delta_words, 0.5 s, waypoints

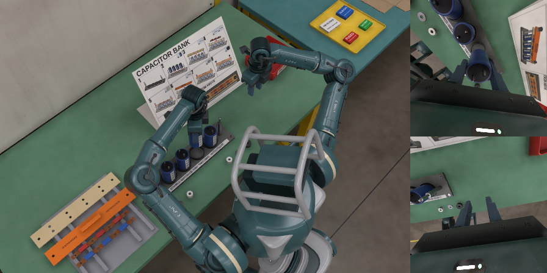R 163 1223 950, 1 100 -1, 70 0 71, 33. L -52 1242 775, -1 100 -1, -1 1 100, 49. Base. Camera 1394, -1 85 52, 100 1 0

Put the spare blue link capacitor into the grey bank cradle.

R right 0 tipaway 0 L down 44 tipaway 0 close 10 B500500500
